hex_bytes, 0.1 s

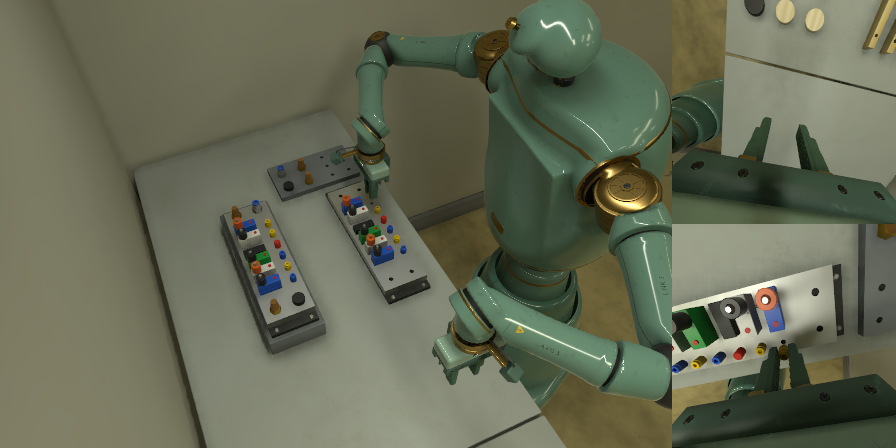R 35 1045 1021, 0 100 0, -39 0 92, 14. L 174 937 461, 0 100 0, -92 0 -39, 36. Camera 1920, -4 75 66, 100 5 0

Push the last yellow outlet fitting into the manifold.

8027FD824800800800FFF800800800800800800AC9
